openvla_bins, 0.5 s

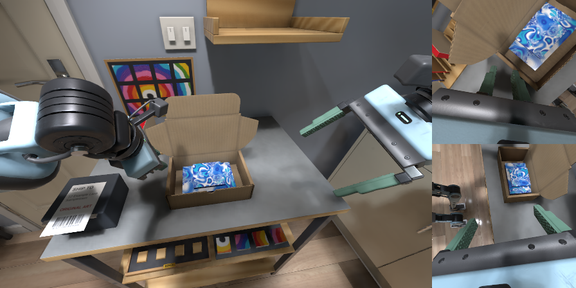R 193 25 277, -62 50 60, -17 -83 52, 110. L -143 39 383, 10 33 94, 57 75 -33, 29. Base. Camera 1193, 0 -77 -64

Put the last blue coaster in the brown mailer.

128 128 128 128 128 128 255 62 103 152 134 95 61 67 128 128 128
